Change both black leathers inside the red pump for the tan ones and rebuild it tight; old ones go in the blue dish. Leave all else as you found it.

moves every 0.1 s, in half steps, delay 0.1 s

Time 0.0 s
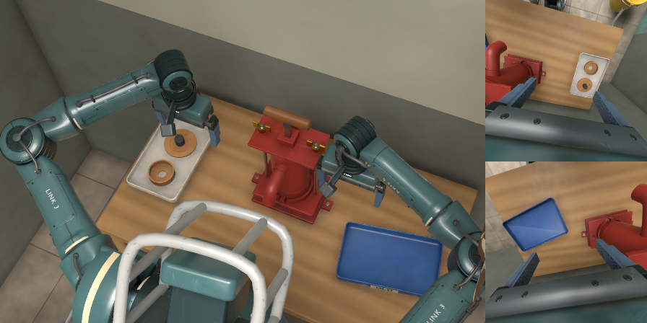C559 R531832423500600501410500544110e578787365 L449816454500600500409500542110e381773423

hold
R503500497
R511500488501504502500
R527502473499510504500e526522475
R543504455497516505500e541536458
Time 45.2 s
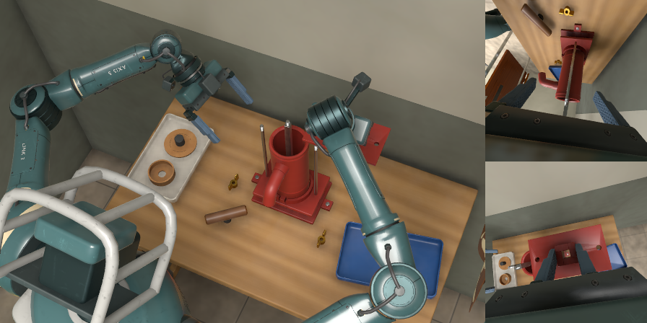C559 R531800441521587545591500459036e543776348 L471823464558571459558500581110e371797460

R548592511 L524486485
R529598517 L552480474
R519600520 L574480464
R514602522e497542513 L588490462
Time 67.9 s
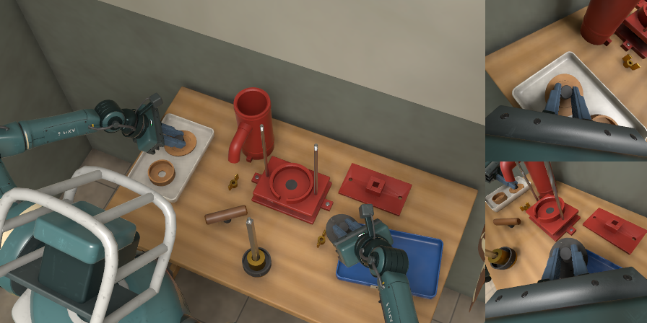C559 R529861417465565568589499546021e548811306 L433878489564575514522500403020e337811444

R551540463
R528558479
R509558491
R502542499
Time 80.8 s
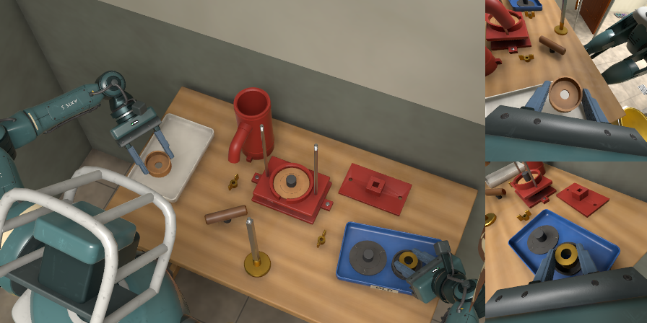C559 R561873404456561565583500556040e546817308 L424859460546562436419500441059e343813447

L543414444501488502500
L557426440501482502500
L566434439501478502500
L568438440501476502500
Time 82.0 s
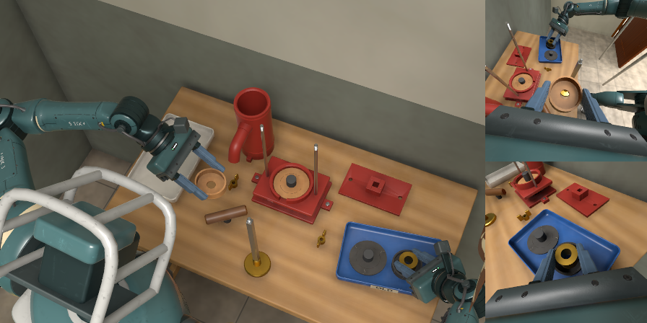C559 R561873404456561565583500556040e546818308 L464816422569563464455500411059e353802455

L574482429499492498500
L562500437499496498500
L547510451
L527514470
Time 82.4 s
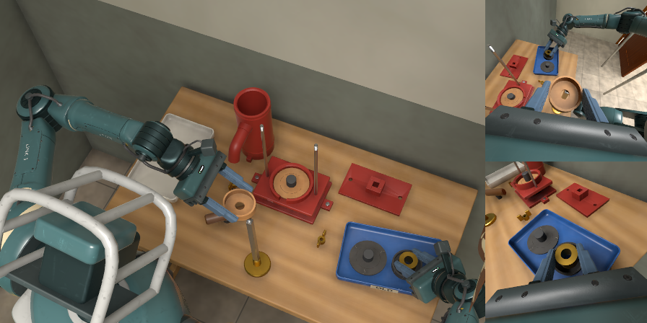C559 R561873404456561565583500556040e546818308 L479813407572562468460500409059e374799460

L512516487
L502516499
L500514500
hold
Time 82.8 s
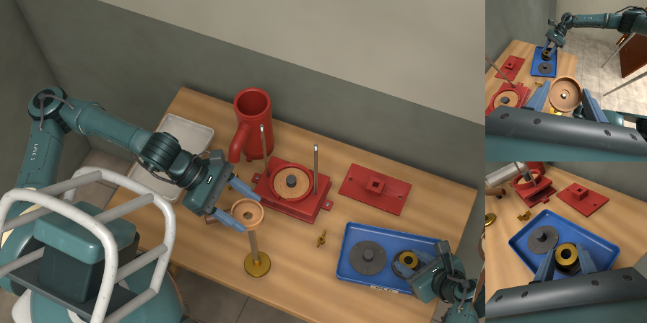C559 R561873404456561565583500556040e546818308 L481816405572561468460500408059e379800460

hold
hold
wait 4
L500504500499500498500
L502510499
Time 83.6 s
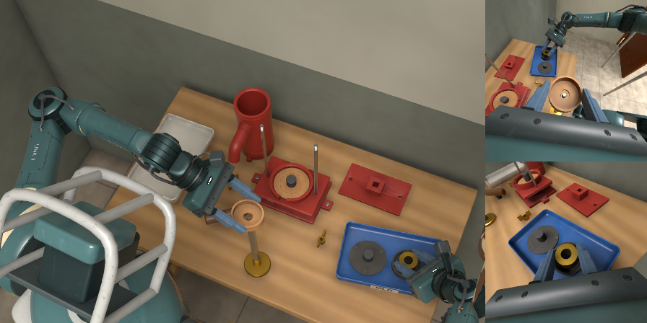C559 R561873404456561565583500556040e546818308 L481817405572561468460500408059e379801460

L502514499
L502516499
L500516500
L500518500
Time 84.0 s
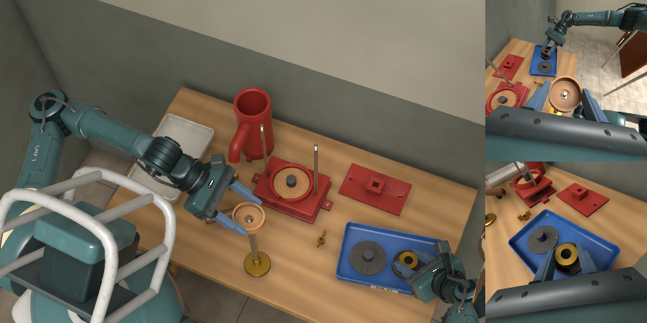C559 R561873404456561565583500556040e546818308 L482820405573561468460500408059e379803460

L500522500e495508498
L500528500e493510499
L500546500e492520497
Re503494501 L500568500
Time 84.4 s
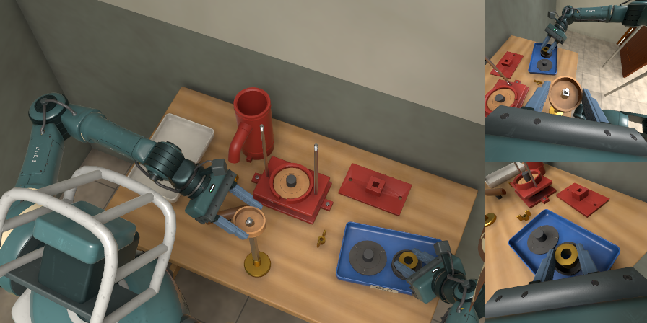C559 R561873404456561565583500556040e546817308 L482825405573561468460500408059e378805459

L500586500
L500600500
L498608501
L498606501
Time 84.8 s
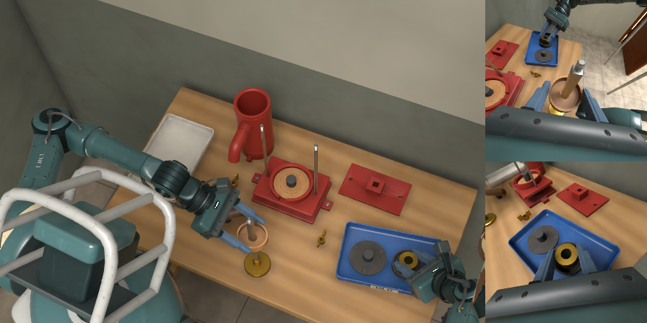C559 R561873404456561565583500556040e547817308 L482845405573561468460500408059e375814457

L499602498
L499596498499500498500e493542481
L500578500e495530487
L500560500e499522489
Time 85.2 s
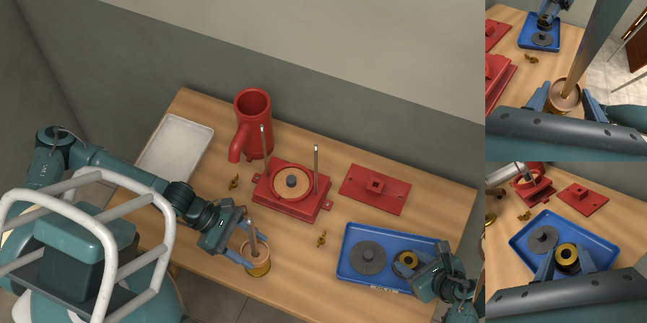C559 R561873404456561565583500556040e547817308 L481866405573560468460500409059e373825452

L500542500
L497538499
L500532500
L500524500500500500490
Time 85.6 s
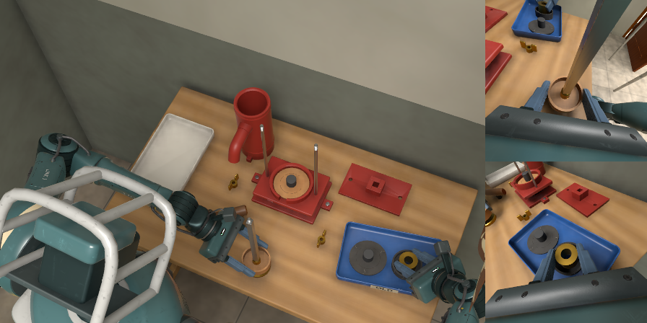C559 R561873404456561565583500556040e547817308 L481876404573560468460500408061e373829450

L500514500
hold
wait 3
L500504500
L500502500501498502511
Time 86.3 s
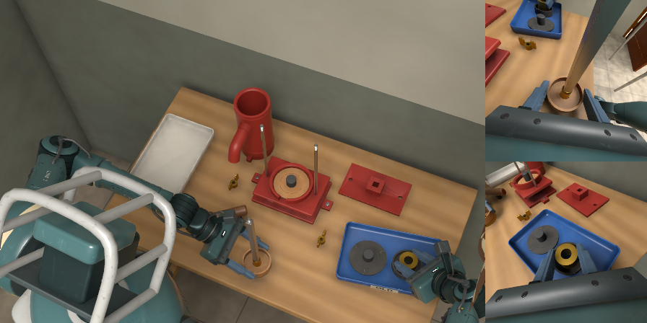C559 R561873404456561565583500556040e547817308 L482877404573560468459500409064e373830450

hold
hold
hold
R500498500 L498498501500500500513
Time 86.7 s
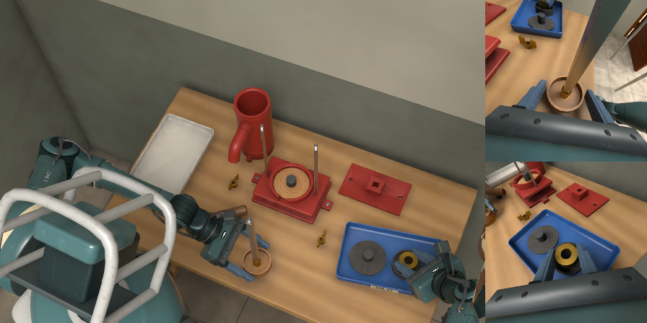C559 R561873404456561565583500556040e547817308 L482878404573561468460500408075e373831449

R500488500 L495488503
R500470500 L488474506
R494442501500498500500 L473456514499500503500
R480418501499494498500 L456440520500500504500
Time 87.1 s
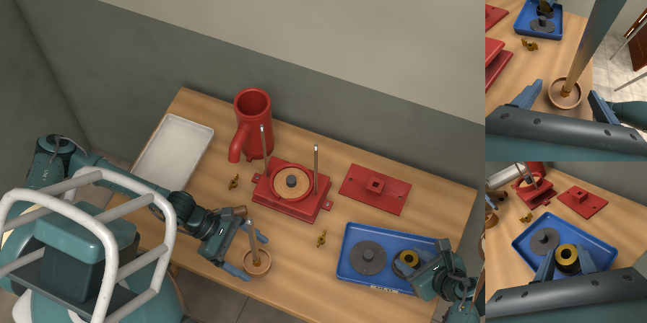C559 R561869404456562565583500556040e547816307 L480874405573561468460500408088e371830450

R456412502499488498500 L440432528501498506500e444434518
R434418502499482498500 L431432536503498510500
R421426504497478499500 L430434543504498512500
R417428504497476499500 L434436552504496512500
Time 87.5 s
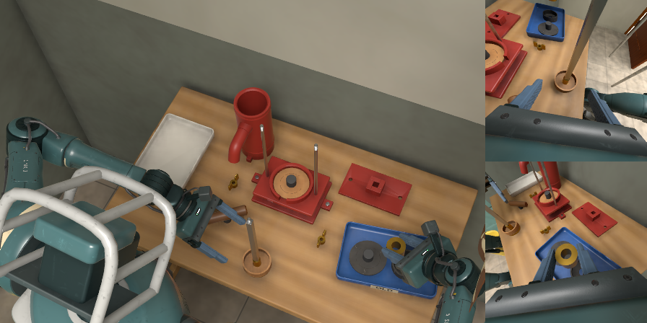C559 R550852404450563559576499564040e548809303 L467860412570565470462499408088e360817453

R414428503499476498500 L448440565504496512500
R413428502500476500500 L464448579504496512500
R414428503500476500500 L483456594504496512500
R414428503499476503500 L496462601504496512500
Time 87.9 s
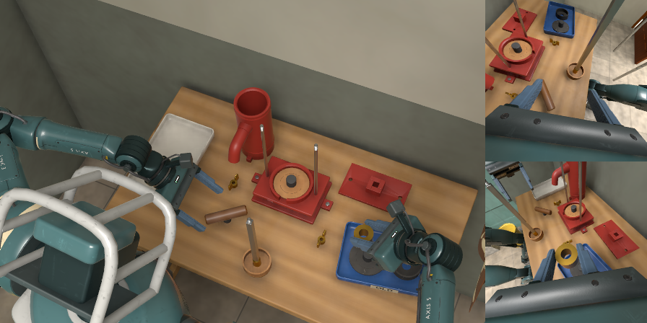C559 R532837404442565549564500577040e549805303 L457848427565572474465499406088e347804452

R414428503501476502500 L503466602504498512500
R416428503501478502500 L506468600504496512500
R416428503502478504500e506482538 L506468600503496510500e522478513
R414426503503476505500e506480542 L505468603505496509500e527480513
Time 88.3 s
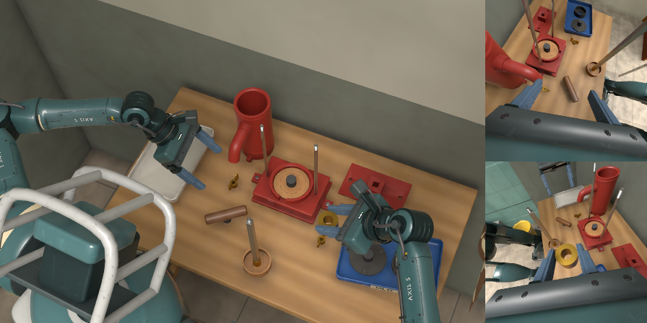C559 R514822405434565538550500586040e550802309 L457840448559577478467498406088e349800453

R411432503503478505500 L504468604505496511500
R405440504503482505500 L505468603505494511500
R401460504502488504500 L505466603505494511500
R399480504501492502500 L509470601505496511500
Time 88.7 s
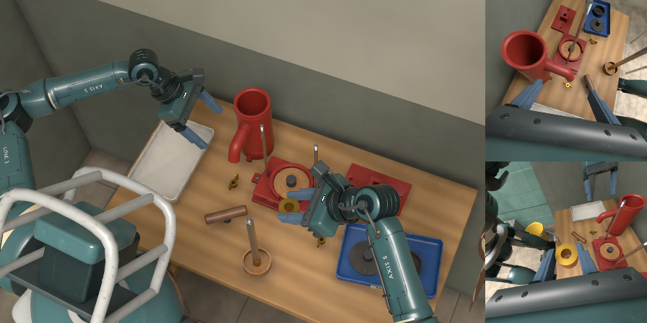C559 R494809405427562529537500593040e551799318 L458833470554582482470498405088e356796456

R417500504 L522480587505496511500
R438510502 L542494569505494511522
R467514501 L559512537505494511500
R487516500 L569524512505494511500
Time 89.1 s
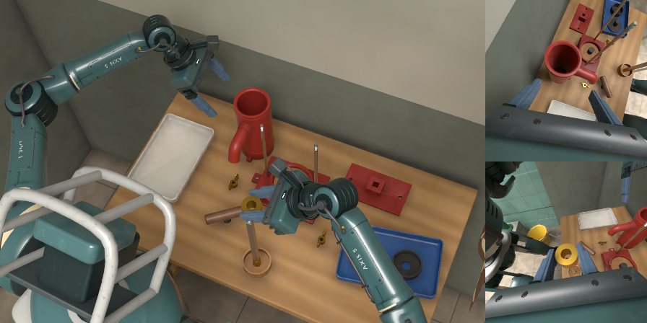C559 R478809406426562527534500594040e551799326 L464830487548586486473499404097e370793460

R498514501 L556526496505496509500
R499510498 L537518493
R499506498 L516508496503498501500
hold
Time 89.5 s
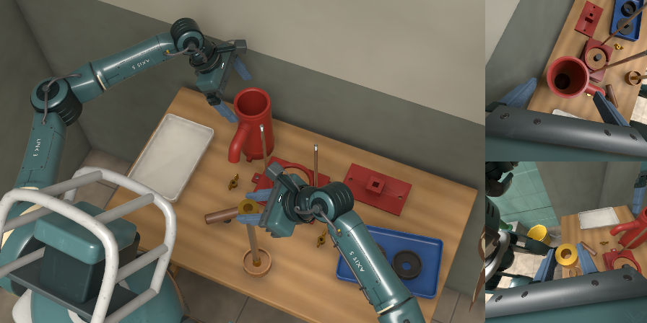C559 R477812406426562527535500594040e550800326 L474834487544589488475499403110e383793460

hold
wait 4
R501502497
R499506494
R498512496499500498500
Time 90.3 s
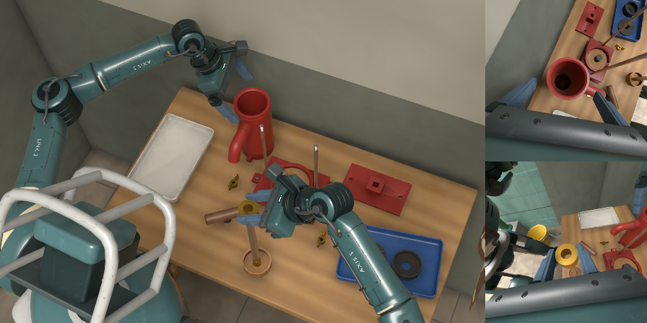C559 R477812405426562527535500594040e550800326 L475834487544589489476500403110e383793460

R499516498
R500518500
R502518499
R502518499
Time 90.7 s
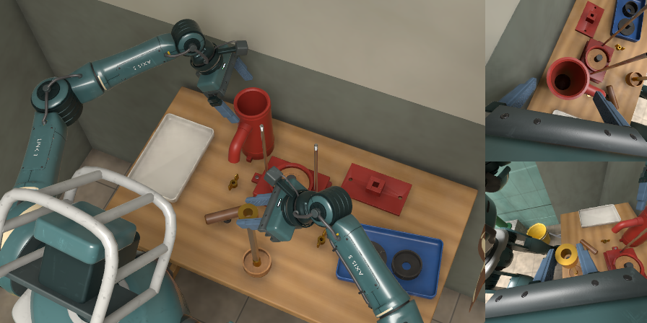C559 R477816405427562527535500594040e550801325 L475834487544589489476500403110e383793460

R500520500
R500536500
R499556498e497518490
R499580498e497524486
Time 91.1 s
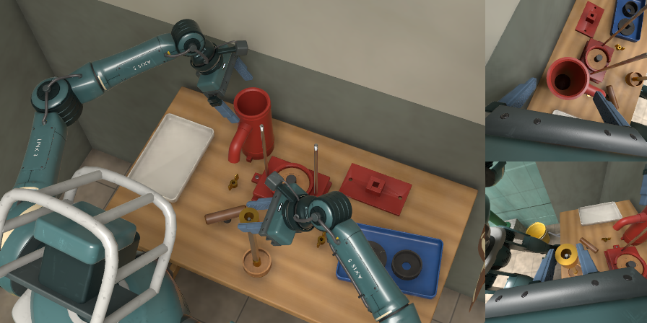C559 R477821405427562527535500594040e550804324 L475834487544589489476500403110e383793460

R499598498
R500606500
R501610497
R501608497
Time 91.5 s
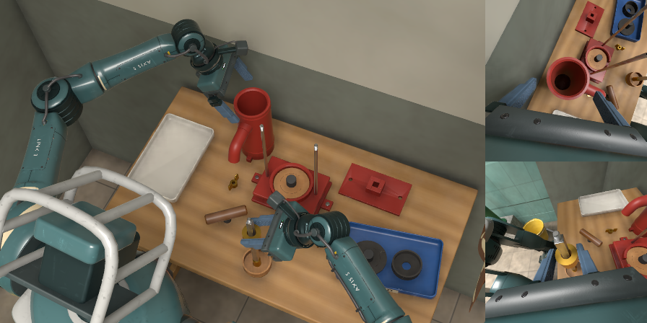C559 R477841405426562527535500594040e549811322 L475834487544589489476500403110e383793460

R499604498
R499584498
R501562497
R502548499
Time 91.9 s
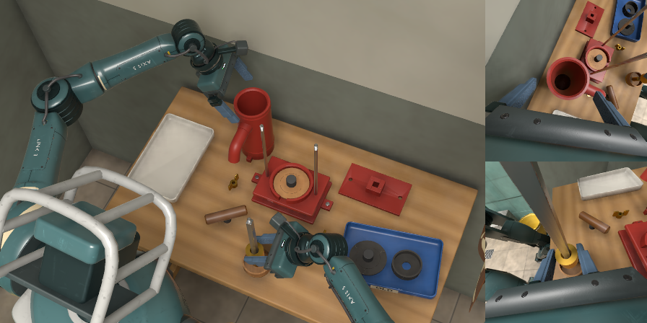C559 R477862405426562527535500594040e546820321 L475834487544589489476500403110e383793460

R500538500
R499532498
R499524498
R499514498
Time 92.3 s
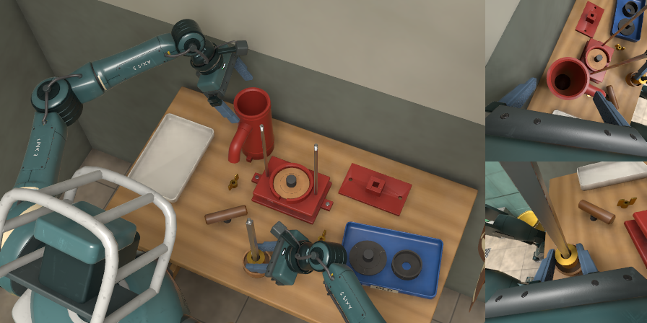C559 R477871405427562528535500594040e544824321 L475834487544589489476500403110e383793460

hold
hold
R499504498
R499502498499500498522
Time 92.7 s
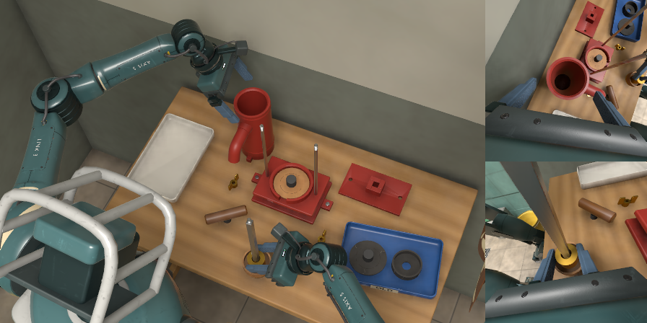C559 R477872405426562528535500594040e544824321 L475834487544589489476500403110e383793460

hold
R500498500
hold
hold
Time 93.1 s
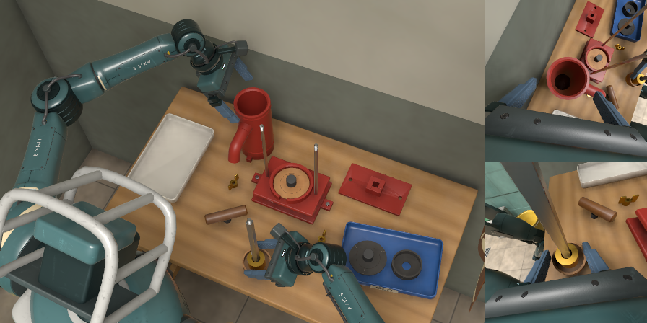C559 R477872405427562527535500594062e544824321 L475834487544589489476500403110e383793460

R504490500
R510478497e507482496
R515456494
R519438493
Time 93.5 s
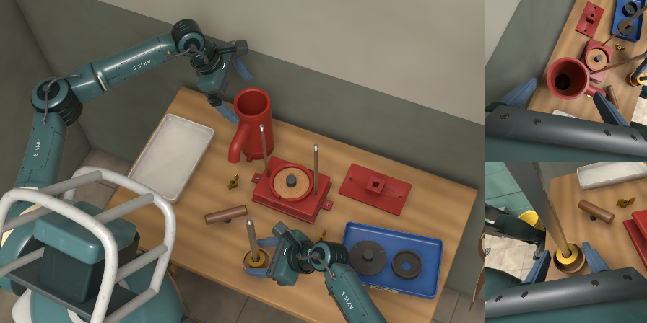C559 R478869404427562527535500594062e545823320 L475834487544589489476500403110e383793460

R518420495
R516408496501502502478
R510406497
R504404500
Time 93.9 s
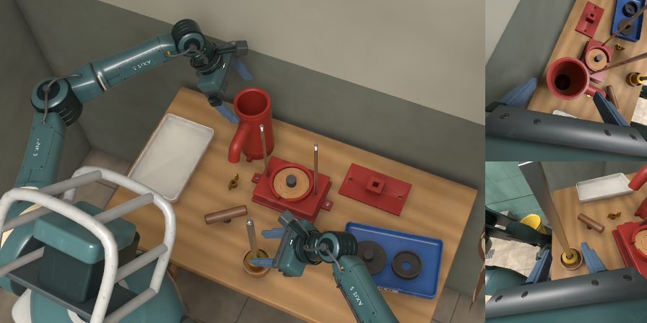C559 R482851403427562528536499593052e548815317 L475834487544589489476500403110e383793460

R501412502
R501424502
R500448500
R501466502e505480504
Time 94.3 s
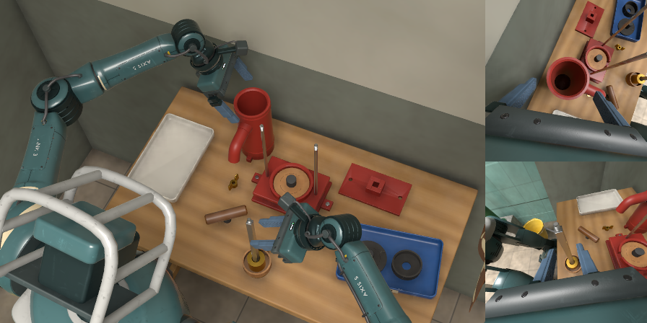C559 R482834403427562528536499593040e549809318 L475834487544589489476500403110e383793460

R500486500e503488501
hold
R500500500
hold
hold
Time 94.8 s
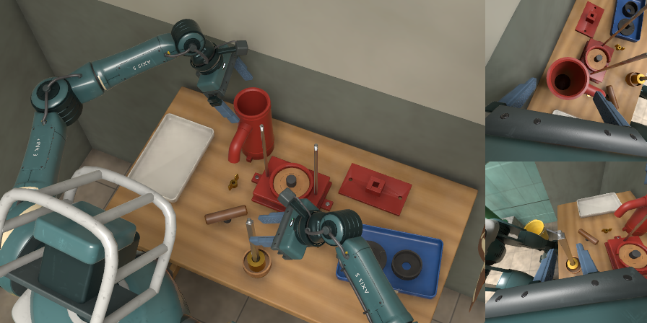C559 R482831403427562528536500593040e550806318 L475834487544589489476500403110e383793460

hold
R495506503
R487512505
R480518508
R476522510501498502500
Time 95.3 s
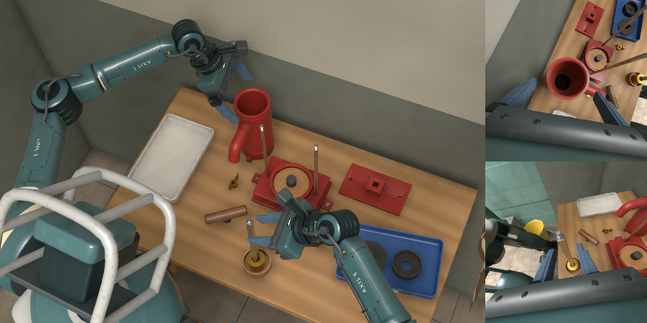C559 R480833404427562528535500593040e550807319 L475834487544589489476500403110e383793460

R478520509
R483514506
R490506503
hold
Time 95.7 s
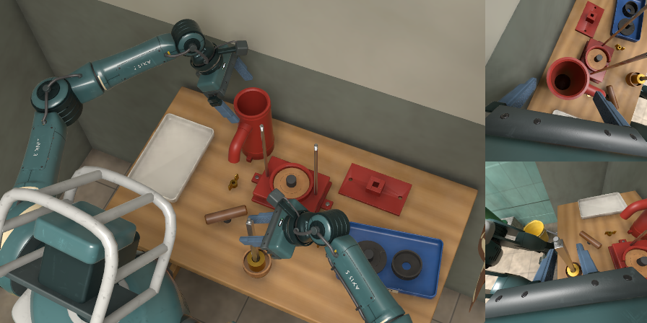C559 R476836406426561528535500594040e549809322 L475834487544589489476500403110e383793460

hold
R502500499500500500460
hold
hold
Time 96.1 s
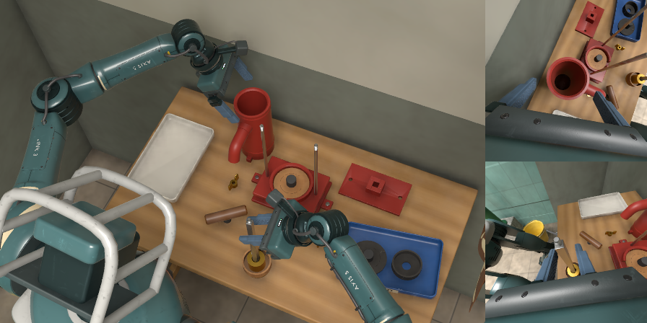C559 R476836405426561528535500594030e549810322 L475834487544589489476500403110e383793460

hold
hold
hold
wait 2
R501488502
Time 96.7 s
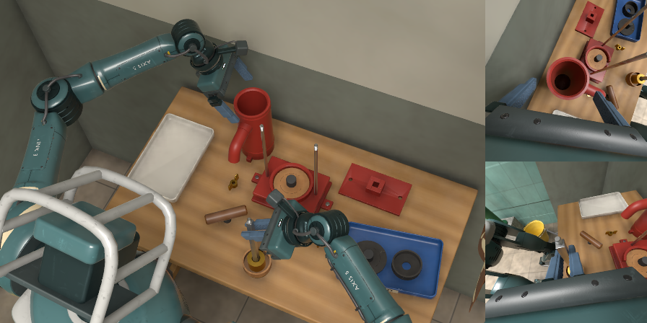C559 R476836405426561527535500594012e549810322 L475834487544589489476500403110e383793460

R501472506
R507448519500502500500
R516430537501504502500
R528428560503506501500
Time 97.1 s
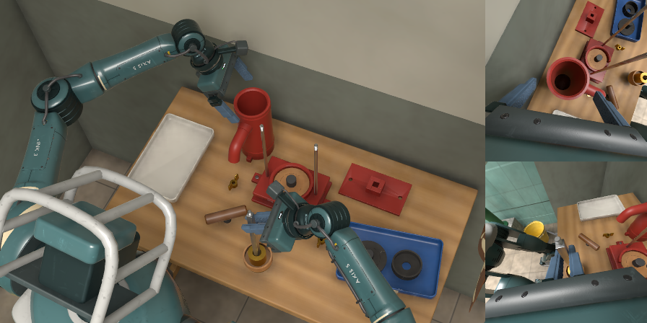C559 R477830408426562527535501593012e549808324 L475834487544589489476500403110e383793460

R535434577503508501500
R538442584501510502500
R541446585503510501500
R543462588503506501500e483478563
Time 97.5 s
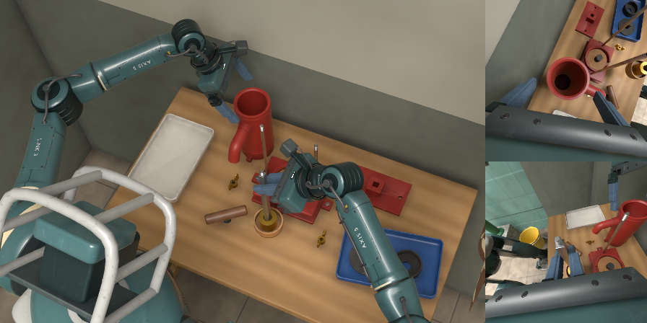C559 R485817424428562532541501591012e548803336 L475834487544589489476500403110e383793460

R545478592501504502500e476482568
R542492591e470490569
R541498585e466492569
R532504567e469496554
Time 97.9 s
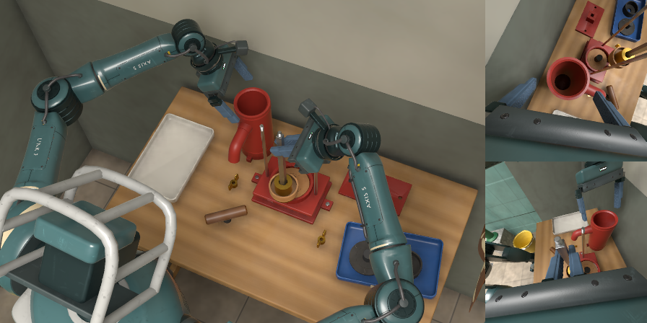C559 R494813443429561533543501590012e543799351 L475834487544589489476500403110e383793460

R522510543e478500536
R510514520e489506517
R504512507e496506502
R500508500e500504500
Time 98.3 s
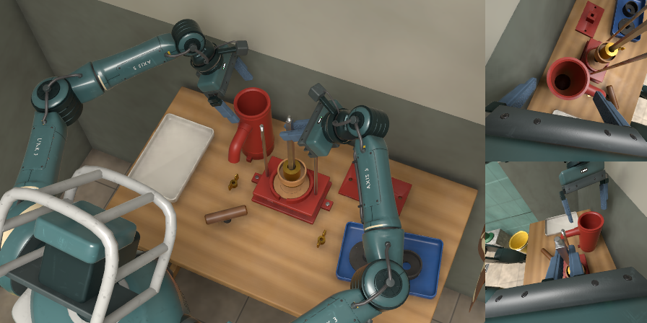C559 R498816452429561534543500590012e538799360 L475834487544589489476500403110e383793460

Re502496499
hold
R502494499
hold
